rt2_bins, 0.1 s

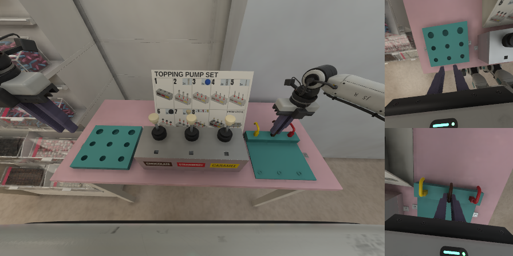R 495 -380 44, -3 0 -100, -2 -100 0, 13. L 385 384 207, 0 0 -100, -3 -100 0, 28. Base. Head 0 52. Camera 145 0 512, 61 0 -79, 0 -100 0

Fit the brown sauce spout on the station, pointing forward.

0 126 131 140 128 128 116 255 128 128 128 128 128 128 200 128 128 128 128 128
